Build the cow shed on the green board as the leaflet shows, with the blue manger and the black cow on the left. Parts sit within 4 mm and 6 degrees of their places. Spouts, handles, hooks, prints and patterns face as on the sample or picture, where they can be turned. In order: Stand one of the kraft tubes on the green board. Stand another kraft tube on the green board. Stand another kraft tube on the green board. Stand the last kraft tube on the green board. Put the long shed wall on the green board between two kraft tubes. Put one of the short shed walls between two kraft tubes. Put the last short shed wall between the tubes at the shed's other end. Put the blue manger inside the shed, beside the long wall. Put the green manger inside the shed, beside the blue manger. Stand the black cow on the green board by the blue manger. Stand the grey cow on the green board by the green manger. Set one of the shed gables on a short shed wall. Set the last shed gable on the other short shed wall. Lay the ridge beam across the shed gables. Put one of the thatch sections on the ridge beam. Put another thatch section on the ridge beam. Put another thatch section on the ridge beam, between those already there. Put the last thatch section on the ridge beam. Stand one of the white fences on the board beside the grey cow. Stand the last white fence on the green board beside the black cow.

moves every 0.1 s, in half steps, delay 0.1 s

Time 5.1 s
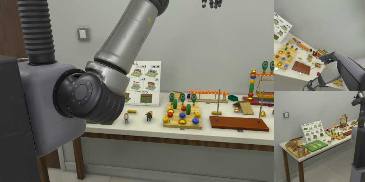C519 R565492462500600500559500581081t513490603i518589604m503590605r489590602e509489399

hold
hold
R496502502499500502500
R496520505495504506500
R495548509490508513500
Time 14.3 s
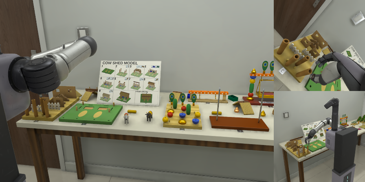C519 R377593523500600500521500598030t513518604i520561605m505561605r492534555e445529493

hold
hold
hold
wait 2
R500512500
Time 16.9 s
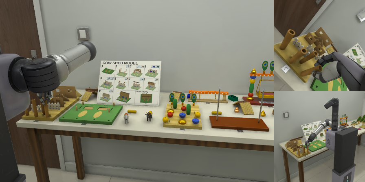C519 R377603524500600500520500598011t513528604i520550605m505552605r492534553e444534494

Rr500500498
Ri499493498r500500498
Rt501509497i499494499m500495498r500500498
Rt500506498i499496499m501496498r500500498
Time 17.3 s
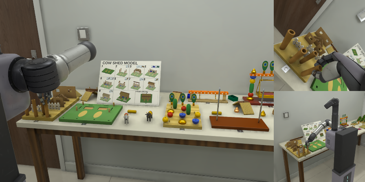C519 R377603524500600500520500598010t513528603i520550605m504551605r492534550e444534494

Rr500500498
R503494500t500507498r500501498e507502498
R510482503m500496499e518498494
R524474508
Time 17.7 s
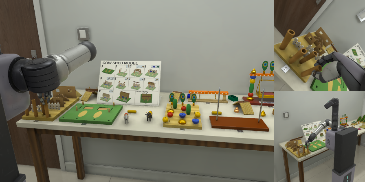C519 R378602524500600500519500598011t513527604i520550605m505551604r492535548e445534494

R537474514
R557478521r500501499
R579482529
R599486536
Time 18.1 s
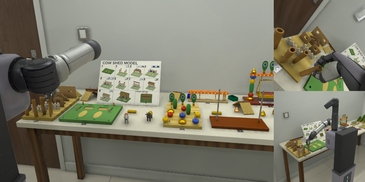C519 R386598527500600500520500598011t513527604i520550605m505551605r492536547e453531490

R612488542503500500500e587496444
R618490544e586500438
R621490544e578502436
R621490544e570504436
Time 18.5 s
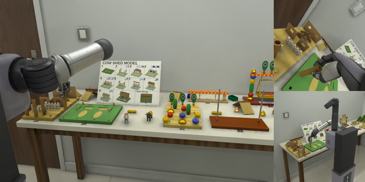C519 R405596534500600501519499598011t513527604i520550605m505551605r492536547e467531480

R620492545t500508498i499495499
R620492545501500498500t500510497i499495498m500495497
R621492546t500511496i499494498m500494497
R621492546503500500500t500512496
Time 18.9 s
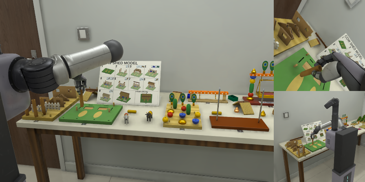C519 R426595542500600501519499598010t513527604i520550605m505551605r492536547e476531470

R621490546503502500500
R620492545t500510497e525512464
R618492544t500512496
R609494539501500498500
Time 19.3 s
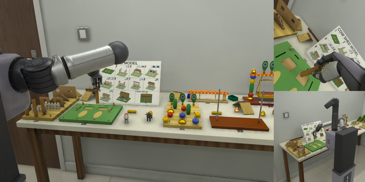C519 R446594550500600502520498598010t513527604i520550605m505551605r492536547e481533464

R593498534t500510497
R573502527t501512496
R552508521503500500500
R535510514t500507498i499496499m500496499
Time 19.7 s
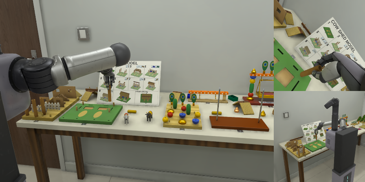C519 R460595555500600503520497598010t513527604i520550605m505551605r492536547e482534462

hold
hold
hold
hold
hold
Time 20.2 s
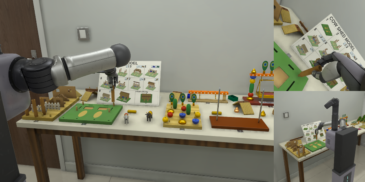C519 R463596556500600503520497598011t513527604i520550605m506551605r492536547e482534462

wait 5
R498502499502500497500
R497506498504500495500
R497508498504500495500
R497508498
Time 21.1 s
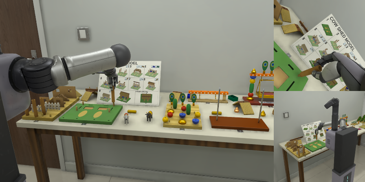C519 R463597556502600505520495598011t513527604i520550605m506551605r492536547e482535462

R498508499
R498510499
hold
hold
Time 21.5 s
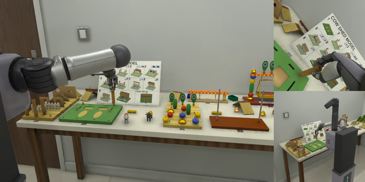C519 R463598556503600505520494598011t513527604i520550605m506551605r492536547e482535462

hold
R498510499t501509497i499495498m499495497
R498520499t501511497i499494498m499494497
R498526499499500502500t501512496
R500528500t501515495i498493497m500493497
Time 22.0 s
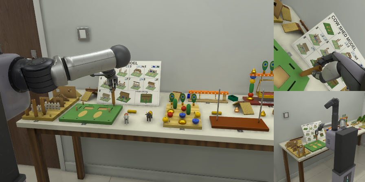C519 R463600556503600506520494598010t513527604i520549605m505550604r492536547e482536463

R500526500t501516494i498492497
R498524499t501517494i498491497m500492497
R498518499
hold
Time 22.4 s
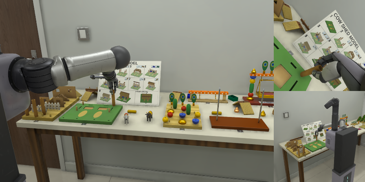C519 R463603556502600505520495598009t513528603i520549605m505551604r492536547e482537463

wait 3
Rt500508497i499495498m500496498
Rt500501500i500500501m500499500
Rt500498500i500502500m500502500
Rt500497500i500503500m500503500
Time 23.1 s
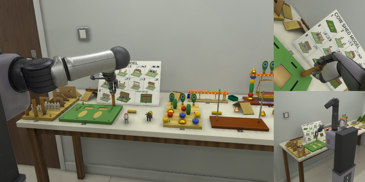C519 R463604556502600505520494598011t513527604i520550606m504551605r492536547e482537464

R498502499t500497500i500504499m500504500
Rt500492500i500509500m500508500r500499502
Rt500494501r500499504
Rt500495501m501505501r500499504
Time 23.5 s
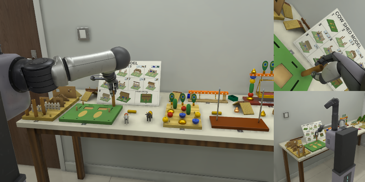C519 R463605556502600505520495598023t513522604i520557605m504558605r492535548e482537464

Rr500499505
Rt500499500i500501500r500499504
Rt500499500r500499504
hold
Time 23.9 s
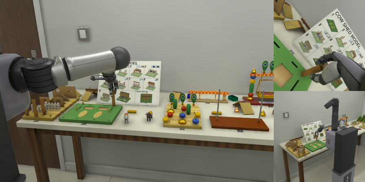C519 R463605556502600505520495598030t513518604i520561605m505561605r492534554e482537464

hold
R498476499
R496452499
R482430496e504480488
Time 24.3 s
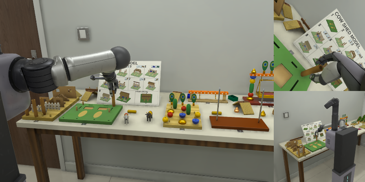C519 R463602556502600505520495598031t513518605i520561605m505561606r492534555e482536463

R462428490
R428444482498500499500
R394466473497500500500
R371484468
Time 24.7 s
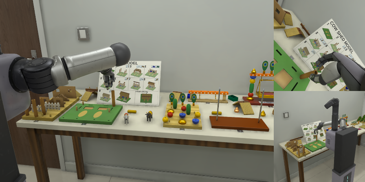C519 R453592554502600504520495598031t513518605i520561605m505561606r492534555e481532463

R365492465497500500500e475488536
R363496464e468490544
R361498463497500500500e459492552
R361500463
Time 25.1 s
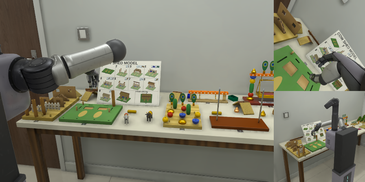C519 R431591548502600503520497598031t513518605i520561605m505561606r492534555e476530470

R360500465499500502500
R363500464
R361498463498500503500e428492563
R361498463e421496562
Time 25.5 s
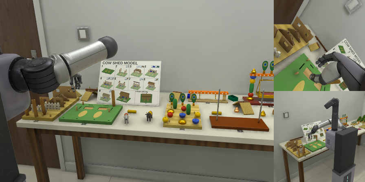C519 R408591542501600502520497598031t513518605i520561605m505561606r492534555e466528480

R361500463496500502500e408498563
R363500464e402498558
R366500467e398500552
R381502471e406506543
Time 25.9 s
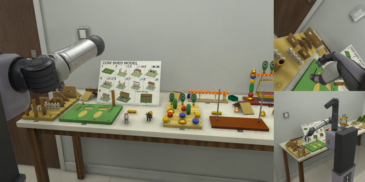C519 R385591536501600501520499598031t513518605i520561605m505561606r492534555e450527490

R400504472
R425510479499500502500
R445514485
R467512490
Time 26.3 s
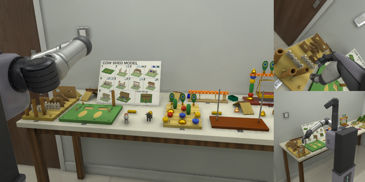C519 R371593533500600500520500598031t513518605i520561605m505561606r492534555e438529495

hold
hold
hold
hold
hold
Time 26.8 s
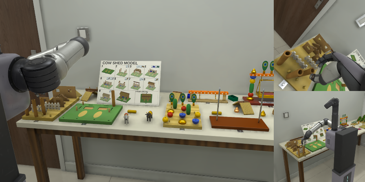C519 R369594532500600500520500598031t513518605i520561605m505561606r492534555e436529495

hold
R500520500
R502540501498498499500
R500550500
R500544500
R500528497
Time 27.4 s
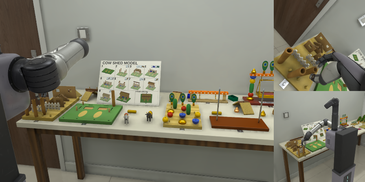C519 R369600532500600499519501598031t513518605i520561605m505561606r492534555e435532496

R500514497
R498504499
Rt500505500i500496500m500495500
Ri500495500
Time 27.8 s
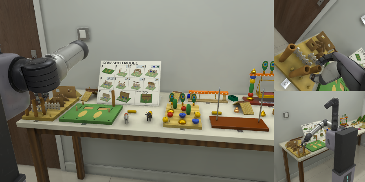C519 R369603532500600499519501598030t513518605i520561605m505561606r492534555e435533496

Rt500505500i500495500m500494500
Rt500505500i500495500m500494500
Rt500504500i500495500
Rt500501500i500499500m500499500
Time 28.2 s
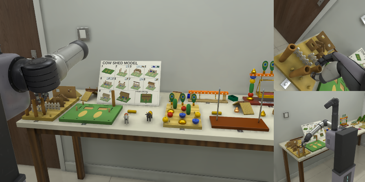C519 R369603532500600499519501598017t513524605i520555605m505553606r492534555e435533496

Rt500507498i500496499m500496498r500500499
Rt501511496i499495498m500494497r500500497
Rt500507498i500496499m500495498
hold
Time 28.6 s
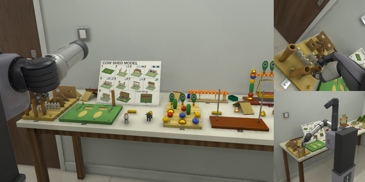C519 R369603532500600499519501598012t513527604i520552605m506551605r492534554e435533496

Rt500507498i499496499m499495499r500500498
Rt500509498i499495499r500500498
Rr500500498
Rm500495498r500500498
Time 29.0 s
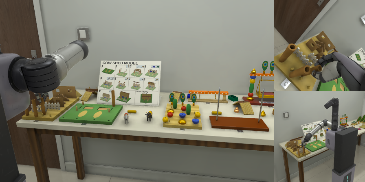C519 R369603532500600499519501598011t513527604i520551605m505551605r492534551e435533496

Rt500507498i499497499m500496498r500500498
R500490500t500508498i499496499m500495498r500501498e506504499
R500476500
R500458500t500509497r500501499
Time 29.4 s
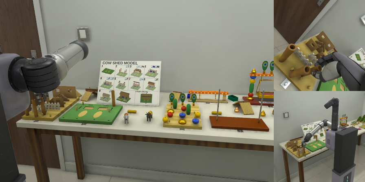C519 R369602532500600499519501598011t513527604i520551605m505551605r492534549e436533496

R498442499r500501499
R512432507
R533428523
R562438544503500500500i499495498r500501499e553472478
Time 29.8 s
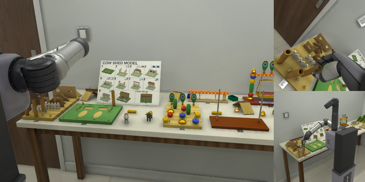C519 R370593533500600499519501598011t513528604i520551605m505551605r492535548e438527494

R584456561e568488474
R597476571e571502474
R603490576e565508475
R605498577503500500500e556512477
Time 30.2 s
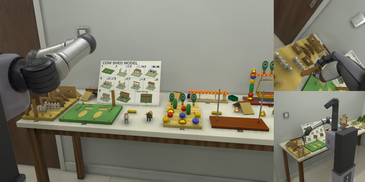C519 R384586543500600500519500598011t513527604i520551605m505551605r492536547e449526490

R605500577e551512477
R605500577504500498500e544514479
R606502575e536516483
R595514569e527522488
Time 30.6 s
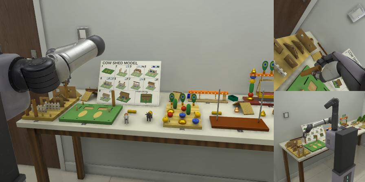C519 R401586556501600502519498598011t513527604i520551605m505551605r492536547e457529487

R580534557
R555548540503500500500
R530552521
R509540507
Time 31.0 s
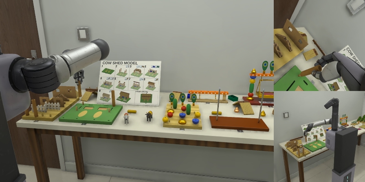C519 R414592566501600502519498598011t513527604i520551605m505551605r492536547e460533486

R500524500
hold
Rt499509498
hold
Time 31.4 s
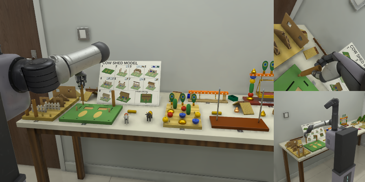C519 R415596566501600503519497598011t513527604i520551605m505551605r492536547e459534486

hold
hold
hold
hold
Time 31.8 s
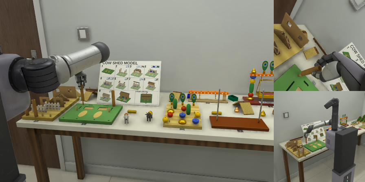C519 R415596566501600503519497598011t512527604i520551605m505551605r492536547e459534486

hold
R497498498497500500500
R498500496493500499500
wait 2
R497498498
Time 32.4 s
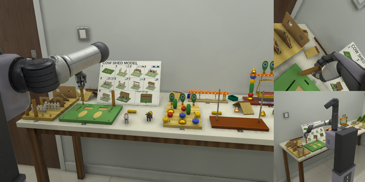C519 R415596566501600500519500598011t512527604i520551605m505551605r492536547e459534487

hold
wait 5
R500504500499500502500
R500508500
R500512500
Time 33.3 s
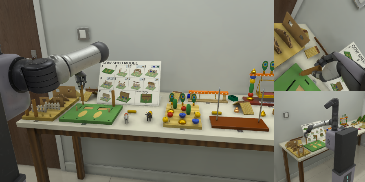C519 R415597566500600499519501598011t512527604i520551605m505551605r492536547e459535487

R498510499
R498506499
hold
R498502499
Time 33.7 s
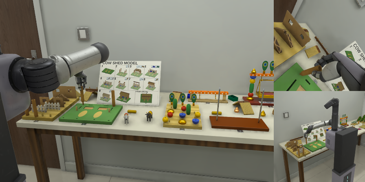C519 R415598566500600499519501598011t512527604i520551605m505551605r492536547e459535487

hold
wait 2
R498510499t500511496m500494497
R498520499t501513496i499495499m500493497
R498526499t501513495i499495498
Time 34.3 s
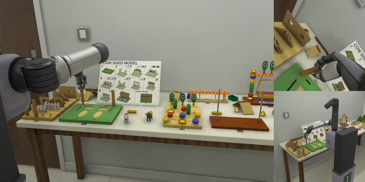C519 R415599566500600499519501598010t512528604i520551605m505551605r492536547e459536487

R498526499t501515495i499493498m500492497
R498524499t501517494i499492497m500491496
R498520499t501518493i499491497m500490495
R498514499
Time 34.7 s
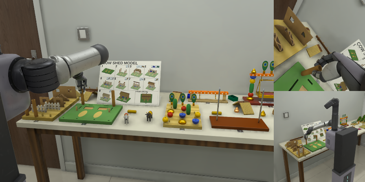C519 R415603566500600499519501598010t513528604i520550605m505551605r492536547e458537488

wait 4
Rt501510497i499496499m500495498
Rt500501500i500500501m500499500
Rt500499500i500502500m500502500
Rt500497500i500503500m500503500
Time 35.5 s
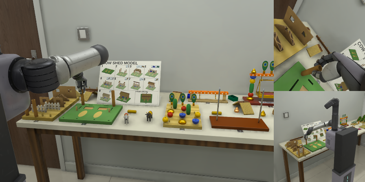C519 R415604566500600500519500598011t513527604i521551606m505551605r492536547e458538488

Rt500497500i500504499m500504500
Rt500492500i500508500m500508500r500499502
Ri500508500r500498505
Rm500505500r500498506
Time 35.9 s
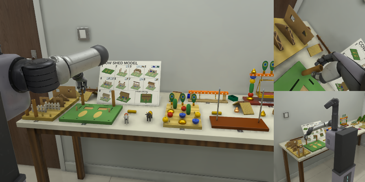C519 R415604566500600499519501598023t512522604i521557605m505557605r492536548e458538488

Rr500499505
Ri499501500r500500504
Rm500501500
Rr500500502
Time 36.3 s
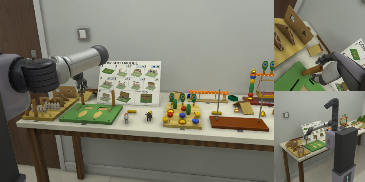C519 R415604566500600499519501598030t512518604i520561605m505561605r492534555e458538488

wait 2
R498478499e505498497
R497456498
R489436491
R476428482
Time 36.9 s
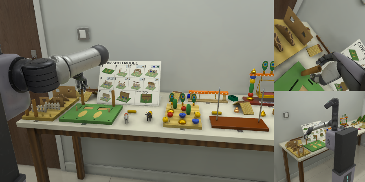C519 R415600566500600499519501598031t512518604i520561605m505561605r492534555e459536487

R447442461
R419464442e486478505
R399484428500502500500
R392492424
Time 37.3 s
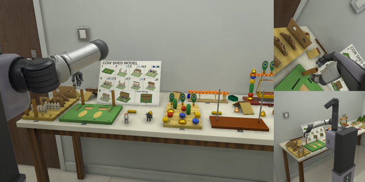C519 R406592559500600499519501598031t512518604i520561605m505561605r492534555e457531487

R391496422
R391498422
R391498422e442496526
R391498422
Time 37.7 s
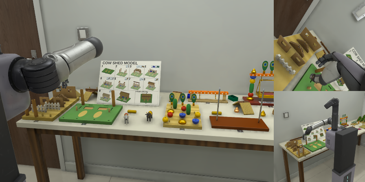C519 R388591547500600499520500598031t512518604i520561605m505561605r492534555e449529491

R392500421
R397500424
R408502433
R423504445502500501500e438506515
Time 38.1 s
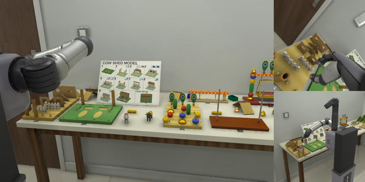C519 R371591534500600499520500598031t512518604i520561605m505561605r492534555e436528495

R444510459
R459514471
R475512480
hold
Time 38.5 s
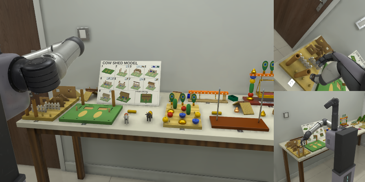C519 R361593527500600500520500598031t512518604i520561605m505561605r492534555e429530497

R495502496
hold
hold
hold
hold
